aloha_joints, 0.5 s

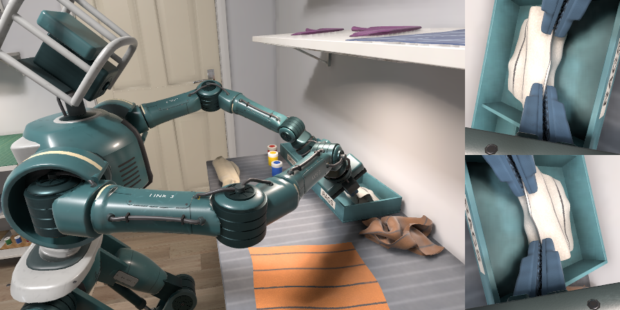R joints 86 18 -88 62 78 -46 -53, 699 -34 64, 56 39 -73, 78 3 62, 2. L joints 103 14 -120 65 91 -34 -35, 695 41 59, 60 -28 -75, -79 -4 -62, 3. Torso joints 267. Base. Camera 303 -709 498, 10 92 -39, 99 -13 -7
[1.792, 0.241, -2.096, 1.132, 1.588, -0.592, -0.608, 0.03, 1.505, 0.316, -1.542, 1.074, 1.366, -0.805, -0.921, 0.02, 0.267, 0.000, 0.000, 0.000]

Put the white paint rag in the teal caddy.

[1.717, 0.222, -1.997, 1.012, 1.768, -0.739, -0.809, 0.00, 1.485, 0.260, -1.506, 0.949, 1.497, -0.934, -1.029, 0.02, 0.268, 0.000, 0.000, 0.000]
